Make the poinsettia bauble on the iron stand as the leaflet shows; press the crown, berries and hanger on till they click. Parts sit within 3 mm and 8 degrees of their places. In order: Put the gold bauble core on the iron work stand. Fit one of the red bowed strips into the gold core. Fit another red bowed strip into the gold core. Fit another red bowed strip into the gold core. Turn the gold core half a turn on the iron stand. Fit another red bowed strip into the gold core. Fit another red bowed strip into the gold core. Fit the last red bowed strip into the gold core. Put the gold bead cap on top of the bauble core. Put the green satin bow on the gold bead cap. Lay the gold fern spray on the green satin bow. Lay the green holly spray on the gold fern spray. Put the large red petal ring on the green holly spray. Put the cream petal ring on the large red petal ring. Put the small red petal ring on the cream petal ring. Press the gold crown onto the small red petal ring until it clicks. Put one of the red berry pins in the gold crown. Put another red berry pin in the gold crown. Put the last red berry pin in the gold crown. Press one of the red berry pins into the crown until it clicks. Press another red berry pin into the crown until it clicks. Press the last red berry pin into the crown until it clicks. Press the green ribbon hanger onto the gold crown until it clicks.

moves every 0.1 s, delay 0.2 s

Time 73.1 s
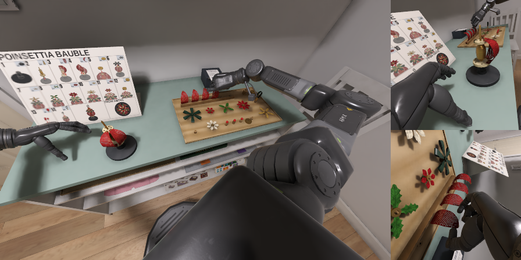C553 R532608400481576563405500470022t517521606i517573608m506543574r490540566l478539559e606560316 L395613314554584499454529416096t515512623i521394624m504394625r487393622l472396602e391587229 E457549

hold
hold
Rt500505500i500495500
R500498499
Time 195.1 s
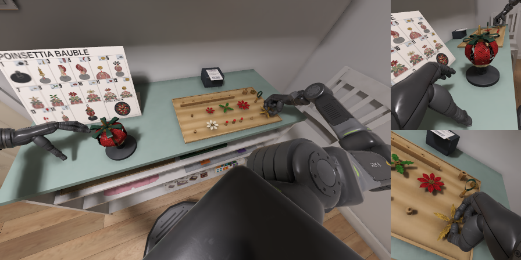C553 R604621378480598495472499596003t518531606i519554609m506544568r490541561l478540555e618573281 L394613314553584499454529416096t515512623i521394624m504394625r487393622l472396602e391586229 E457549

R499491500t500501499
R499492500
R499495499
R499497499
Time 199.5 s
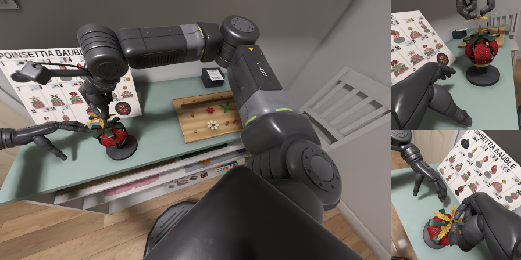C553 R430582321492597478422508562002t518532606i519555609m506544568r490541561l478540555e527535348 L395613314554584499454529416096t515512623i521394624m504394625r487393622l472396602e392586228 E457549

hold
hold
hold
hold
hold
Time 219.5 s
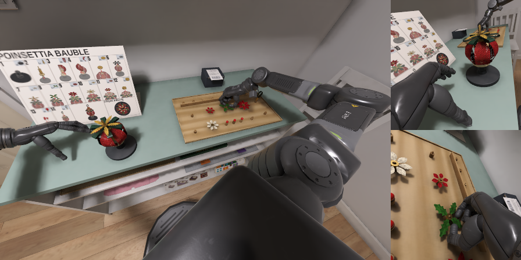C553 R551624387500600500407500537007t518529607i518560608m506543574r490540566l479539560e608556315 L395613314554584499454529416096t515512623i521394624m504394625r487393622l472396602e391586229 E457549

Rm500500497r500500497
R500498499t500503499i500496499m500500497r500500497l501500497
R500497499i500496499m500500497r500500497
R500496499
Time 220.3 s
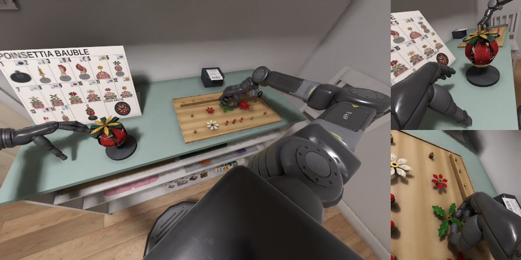C553 R551623387500600500407500537006t518531607i518559608m506544569r490541561l479540555e608556315 L395613314554584499454529416096t515512623i521394624m504394625r487393622l472396602e391586229 E457549

R500492499
R500491499
R500490499
R500491499
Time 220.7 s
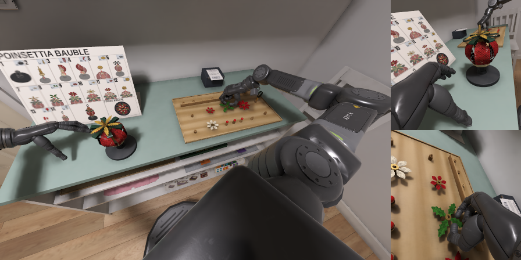C553 R551621387500600500407500537005t518531607i518559608m506544568r490541561l479540555e608556314 L395613314554584499454529416096t515512623i521394624m504394625r487393622l472396602e391586229 E457549

R499491499
R499494499
R500496498
hold
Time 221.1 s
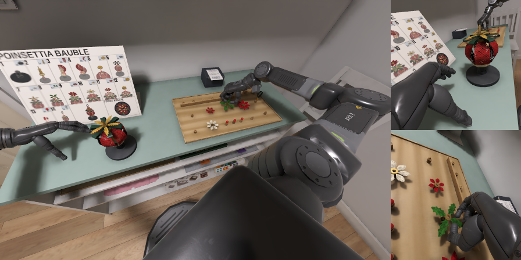C553 R551618387500600500407500537005t518531607i518559608m506544568r490541561l479540555e608556314 L395613314554584499454529416096t515512623i521394624m504394625r487393622l472396602e391586229 E457549

hold
R500499499
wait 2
R500499499
hold
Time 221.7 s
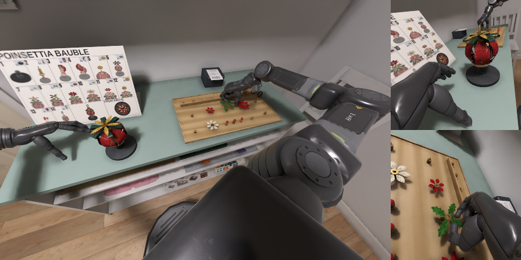C553 R551618387500600500407500537005t518531607i518559608m506544568r490541561l479540555e608556314 L395613314554584499454529416096t515512623i521394624m504394625r487393622l472396602e391586229 E457549

hold
R495497497500499500500
R490494494500497500500
R480489489499495500500
R471485484499493500500
R462482480499492501500
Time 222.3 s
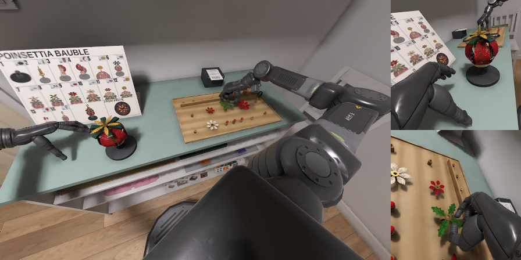C553 R549617386500600499406500535005t518531607i518559608m506544568r490541561l479540555e608556314 L395613314554584499454529416096t515512623i521394624m504394625r487393622l472396602e391586228 E457549

R457480477499491501500
R454479475499491501500
R454480475499491501500
R454480475499492501500
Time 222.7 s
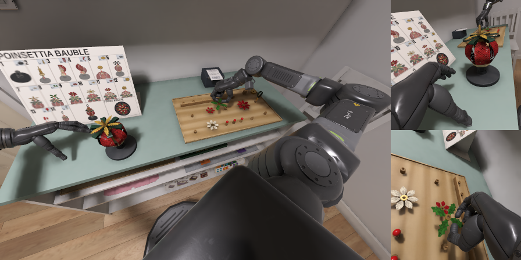C553 R534611379499600498403500524005t518531607i518559608m506544568r490541561l479540555e606555317 L395613314554584499454529416096t515512623i521394624m504394625r487393622l472396602e391586229 E457549

R453480475499492500500
R454481475498492500500
R453482475498492501500
R453482475499492501500
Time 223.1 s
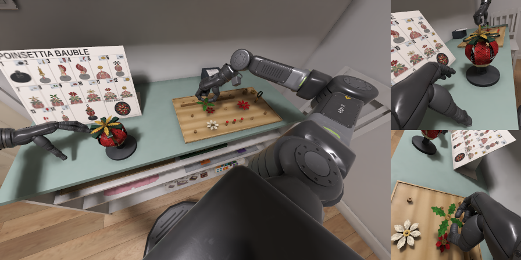C553 R518604371499600497401499514005t518531607i518559608m506544568r490541561l479540555e601553324 L395613314554584499454529416096t515512623i521394624m504394625r487393622l472396602e391586229 E457549

R453482475499492501500e474490523
R453482474499492501500e470486523 Le501496501
R454482475499493501500
R453484475499493501500
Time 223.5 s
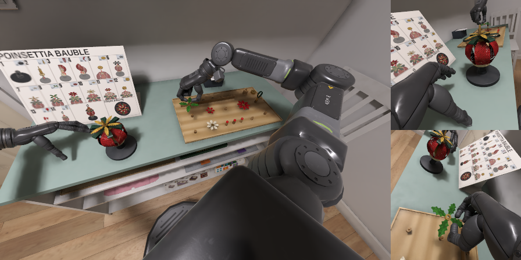C553 R496596360499600494400499501005t518531607i518559608m506544568r490541561l479540555e591551333 L395613314554584499454529416096t515512623i521394624m504394625r487393622l472396602e391586229 E457549

R453484475499492501500
R452484474499492500500e456486520
R453485474499492500500e454484517
R453485474499492501500e452487514
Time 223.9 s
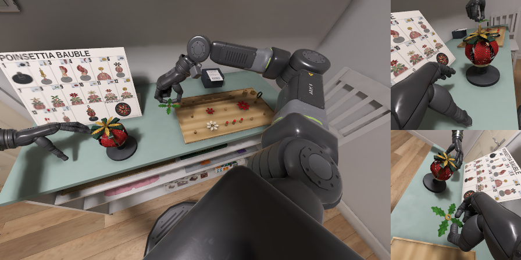C553 R476590350499600493401498490005t518531607i518559608m506544568r490541561l479540555e576546343 L395614315554584499454529416096t515512623i521394624m504394625r487393622l472396602e391586229 E457549

R453486475499493501500e452490511
R452487474499492501500e450488508
R452489474499491501500
R452491474499491500500
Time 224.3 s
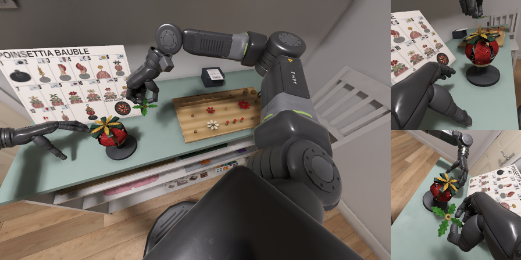C553 R457584339500600491402498479005t518531607i518559608m506544568r490541561l479540555e557540348 L395613314554584499454529416096t515512623i521394624m504394625r487393622l472396602e391586228 E457549

R454494475499491500500
R459498478498491501500
R468503483499492501500e462503496
R482506489
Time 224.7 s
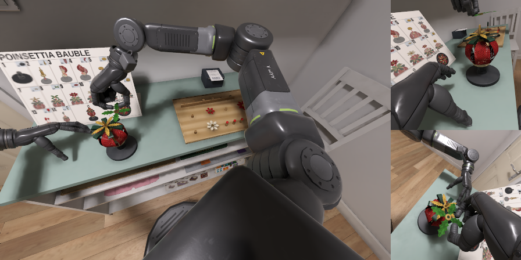C553 R439581331501599489405498468005t518531607i518559608m506544568r490541561l479540555e535538350 L395614315554584499454529416096t515512623i521394624m504394625r487393622l472396602e391586229 E457549

R493508495500499500500
hold
R501502500
R501499500500500501500
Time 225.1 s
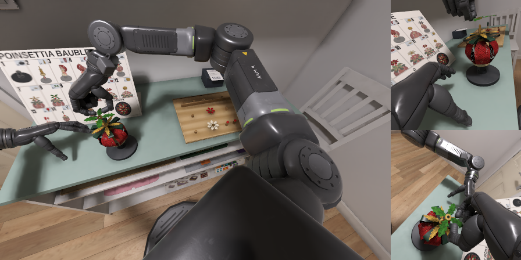C553 R428583324502599488409497460005t518531607i518559608m506544568r490541561l479540555e525538349 L395613314554584499454529416096t515512623i521394624m504394625r487393622l472396602e392586228 E457549

hold
hold
R501500499
R501501499501500499500
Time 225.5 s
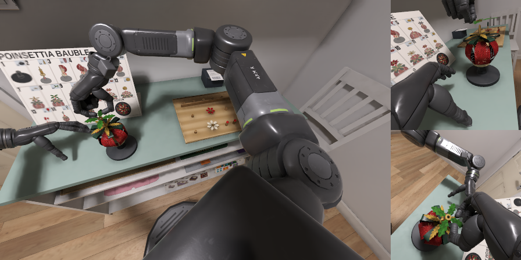C553 R427584324502599488409497459005t518531607i518559608m506544568r490541561l479540555e525539349 L395613314554584499454529416096t515512623i521394624m504394625r487393622l472396602e391586228 E457549

R501501499
R500500499
R501502499
R501503499
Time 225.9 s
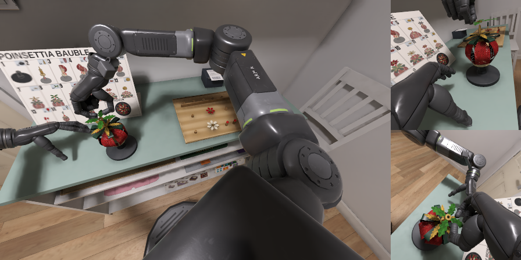C553 R428584324503599488409498459005t518531607i518559608m506544568r490541561l479540555e525539349 L395613314554584499454529416096t515512623i521394624m504394625r487393622l472396602e391586228 E457549

R501506499
R501508499
R501510499
R501509499
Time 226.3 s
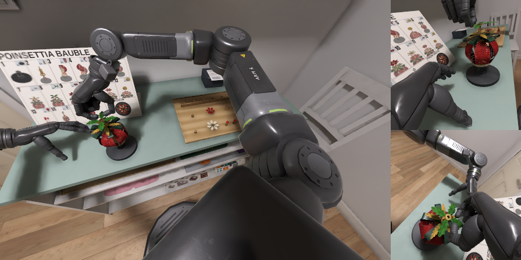C553 R428587324503599488409498459005t518531607i518559608m506544568r490541561l479540555e524540349 L395613314554584499454529416096t515512623i521394624m504394625r487393622l472396602e391586228 E457549

R501506500
R501504500
hold
hold
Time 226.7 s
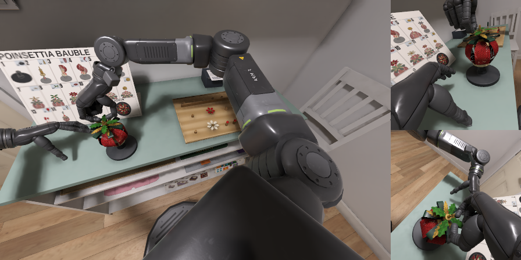C553 R428590324503599488409498459005t518531607i518559608m506544568r490541561l479540555e525542349 L395613314554584499454529416096t515512623i521394624m504394625r487393622l472396602e391586228 E457549

hold
hold
hold
Rt499500500i500498499
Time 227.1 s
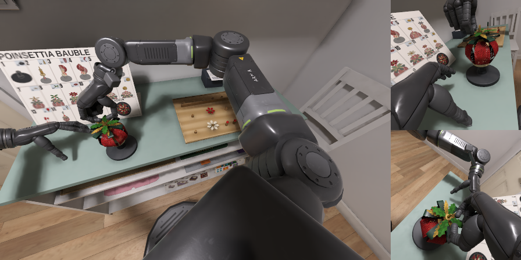C553 R428591324503599488409498459005t518531607i518559608m506544568r490541561l479540555e525542349 L395613314554584499454529416096t515512623i521394624m504394625r487393622l472396602e391586228 E457549

Rt499500500i500499500
Rt500499500i500501500
Rt501498500i500502500
Rt501497501i500503500
Rt500496500i499506500m500500501r500500501l500500501
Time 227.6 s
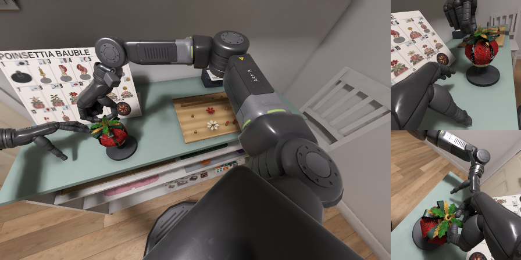C553 R428591325503599488409498459006t517530607i518559609m506544568r490541561l479540555e525542349 L395613314554584499454529416096t515512623i521394624m504394625r487393622l472396602e391586228 E457549

Rt499492500i499511499m500500503r500500502l500500502
Rt498491499i499512499m500500505l501499503
Ri499508499r500500502l501499503
Rt499498500i499504500m500500503r500500502
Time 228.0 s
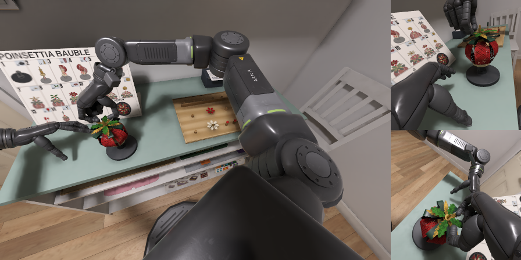C553 R428591325503599488409498459015t518525607i517566608m506543569r490541562l478540556e525542349 L395613314554584499454529416096t515512623i521394624m504394625r487393622l472396602e391586228 E457549

Rr500500502l500500502
Rr500500502l500500501
hold
hold
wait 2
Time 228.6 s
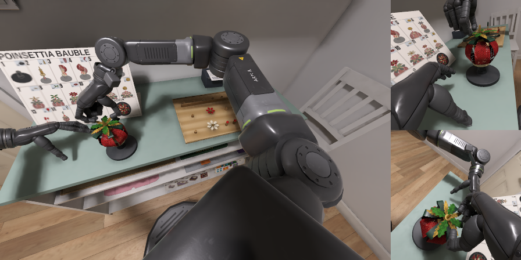C553 R428591325503599488409498459024t516519607i516575608m506543574r490541566l479539559e525542349 L395613314554584499454529416096t515512623i521394624m504394625r487393622l472396602e391586228 E457549

R502499499
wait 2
R501499500
hold
R501499500
R501497500
R501493499
R501487499
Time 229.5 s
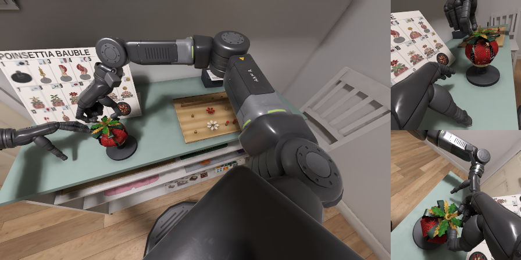C553 R428591325503599488409498459024t516519607i516575608m506543574r490541566l479539559e525542349 L395613314554584499454529416096t515512623i521394624m504394625r487393622l472396602e391586228 E457549

R501482499e498489498
R501480499
R501483499
R501490499
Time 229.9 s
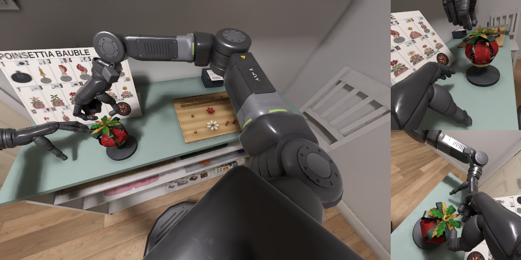C553 R428587325503599488409498459024t516519607i516575608m506543574r490541566l479539559e525540349 L395613314554584499454529416096t515512623i521394624m504394625r487393622l472396602e391586228 E457549

R500494499
hold
hold
hold
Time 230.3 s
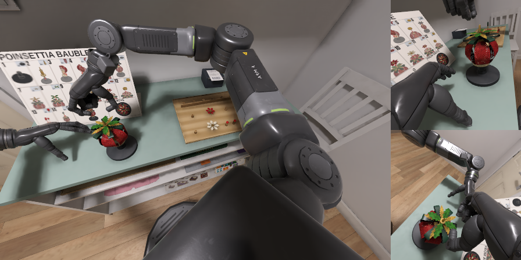C553 R428582325503599488409498459024t516519607i516575608m506543574r490541566l479539559e525538349 L395614314554584499454529416096t515512623i521394624m504394625r487393622l472396602e391586228 E457549

R506499502t499494503i499506503
R513500505500502501500t499493504i499507504
R525502511501503501500
R536504515501504500500
R545505520501505500500e546504503
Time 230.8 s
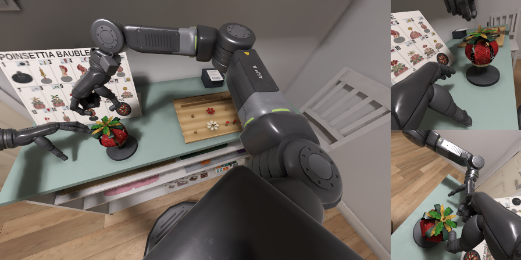C553 R430582326502599488408498460032t516515609i515579611m506543574r490541566l479539559e528538349 L395614314554584499454529416096t515512623i521394624m504394625r487393622l472396602e392586229 E457549

R550507522501506500500e552505500
R552508523501505500500e552508497
R552508523501505500500e552508493
R552509523501504499500
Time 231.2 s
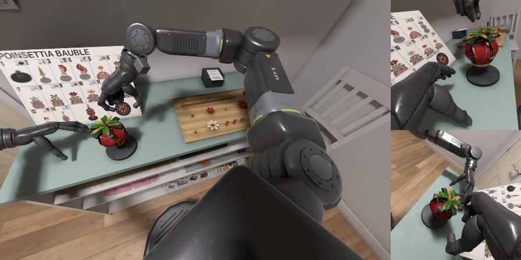C553 R447584333501599490406498467035t515512611i515581612m506543574r490541566l479539559e546540350 L395613314554584499454529416096t515512623i521394624m504394625r487393622l472396602e391586228 E457549

R551509523501504499500
R551511522501504499500
R551510523501505500500
R552510523501505500500
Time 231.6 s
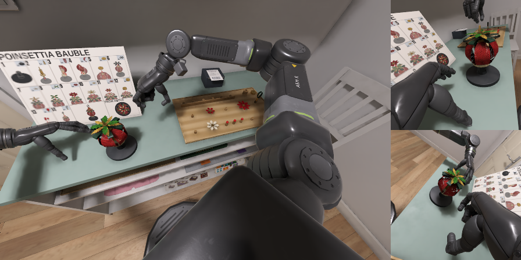C553 R466588342500600491404498472035t515512611i515581612m506543574r490541566l479539559e567544346 L395613314553584499454529416096t515512623i521394624m504394625r487393622l472396602e391586228 E457549

R551510523502504500500
R551511522502504499500
R551510523501504499500
R551510523501504499500
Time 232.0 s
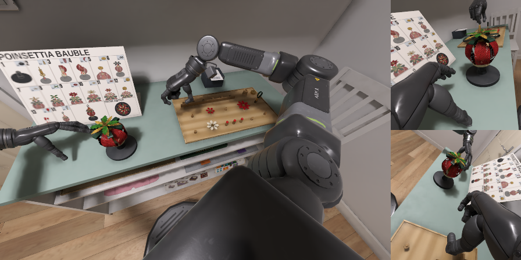C553 R490593353499600493402498479035t515512611i515581612m506543574r490541566l479539559e585549337 L395613314554584499454529416096t515512623i521394624m504394625r487393622l472396602e391586228 E457549

R551510523501505500500
R550511522501505499500
R550511522501504499500
R550511522501504499500e516505483
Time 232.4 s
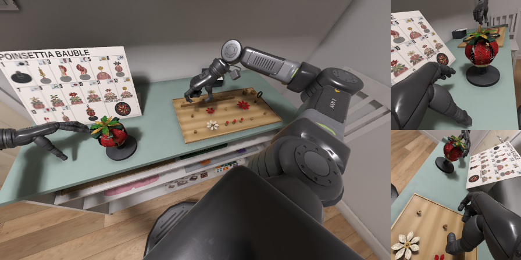C553 R509598362499600495401498485035t515512611i515581612m506543574r490541566l479539559e597552327 L395613314554584499454529416096t515512623i521394624m504394625r487393622l472396602e391586229 E457549

R551511523501505500500e513507484 Le500503500
R551512523502505500500
R551511523502504499500
R551513522501504499500
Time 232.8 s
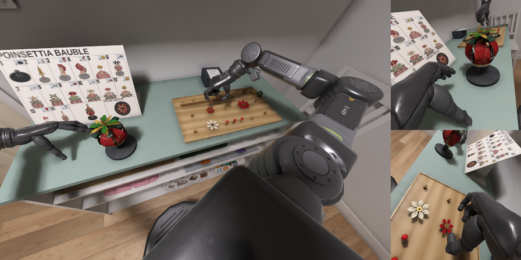C553 R532603373499600496400499492035t515512611i515581612m506543574r490541566l479539559e604553320 L395613314554584499454529416096t515512623i521394624m504394625r487393622l472396602e391586228 E457549

R551513522501505499500
R550513522502506499500
R549513521502505499500
R545513520502505499500
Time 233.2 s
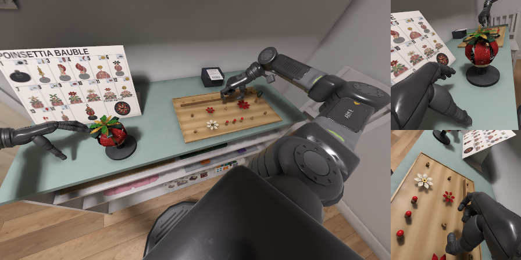C553 R554609383499600498400499499035t515512611i515581612m506543574r490541566l479539559e606554317 L395613314554584499454529416096t515512623i521394624m504394625r487393622l472396602e391586228 E457549

R537513516501505499500
R522513509501503499500
R509511503
R502506500
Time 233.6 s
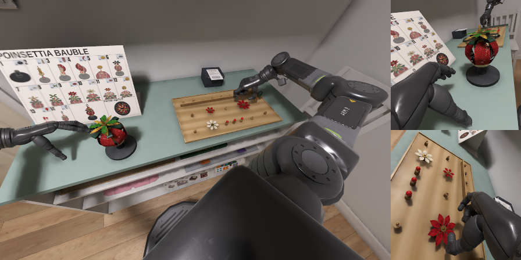C553 R572615392500600500400500507035t515512611i515581612m506543574r490541566l479539559e605554319 L395613314553584499454529416096t515512623i521394624m504394625r487393622l472396602e391586228 E457549

hold
hold
R499498499500501500500
hold
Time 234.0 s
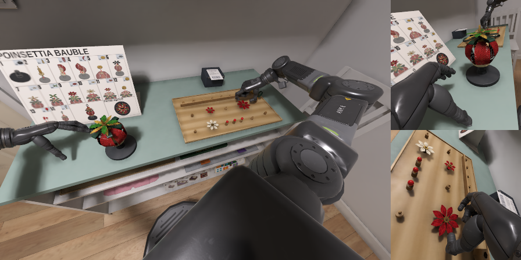C553 R575618393500600500400500507035t515512611i515581612m506543574r490541566l479539559e604554320 L395613314554584499454529416096t515512623i521394624m504394625r487393622l472396602e391586228 E457549

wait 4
R499498498
hold
hold
hold
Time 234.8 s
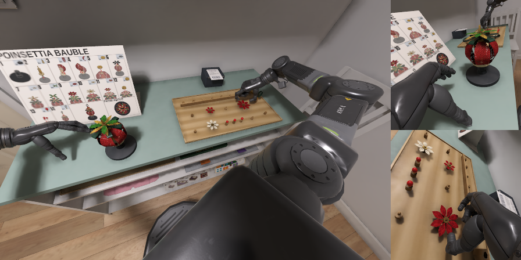C553 R574618393500600500400500508035t515512611i515581612m506543574r490541566l479539559e604554320 L395613314554584499454529416096t515512623i521394624m504394625r487393622l472396602e391586228 E457549

R501502498
R501506498
R501508498
R500508499
R500507499
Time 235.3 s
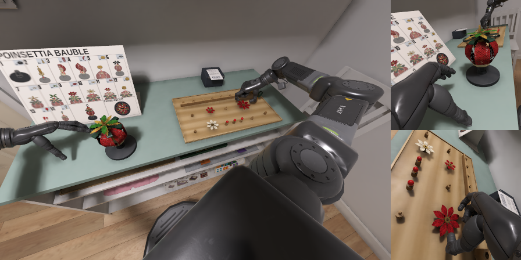C553 R575619392500600500400500508035t515512611i515581612m506543574r490541566l479539559e604554320 L395613314554584499454529416096t515512623i521394624m504394625r487393622l472396602e391586228 E457549

R499506499
hold
R500500498
hold
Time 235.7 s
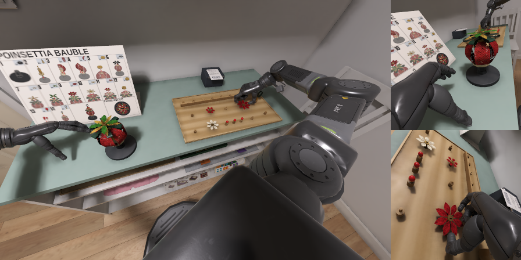C553 R575623392500600500400500508035t515512611i515581612m506543574r490541566l479539559e603554321 L395613314554584499454529416096t515512623i521394624m504394625r487393622l472396602e391586228 E457549

hold
Rt501503496i501497496
Rt501505496i501495496
Ri501495497
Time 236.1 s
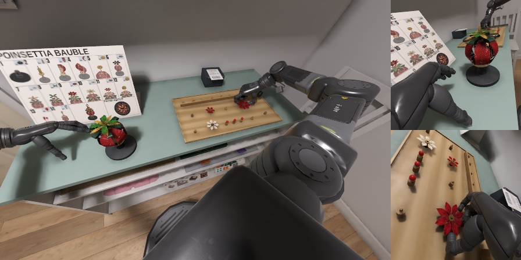C553 R575623392500600500400500508035t515513611i515581612m506543574r490541566l479539559e603554321 L395613314554584499454529416096t515512623i521394624m504394625r487393622l472396602e391586228 E457549

Rt500504498i500496499
Rt500505500i500495500
Rt500503500i500498500
Ri500498499m500500499r500500499l500500499
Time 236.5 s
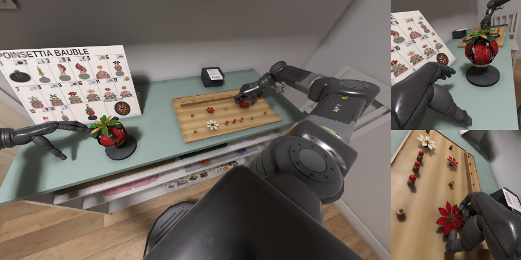C553 R575623392500600500400500508027t516518607i516576608m506543574r490541566l479539559e603554321 L395613314554584499454529416096t515512623i521394624m504394625r487393622l472396602e391586228 E457549

Rt500502499m500500497r500500497l500500498
Rl501500497
R500498499m500500497r500500497
R500497499m500500497l500501498
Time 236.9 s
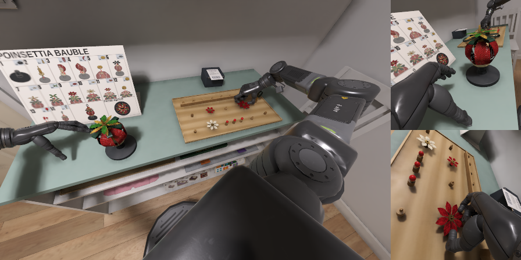C553 R575623392500600500400500508026t516518607i516575607m506543572r490541564l478539558e603554321 L395613314554584499454529416096t515512623i521394624m504394625r487393622l472396602e391586228 E457549

R500496499
R500495499
R499494498
R499494498
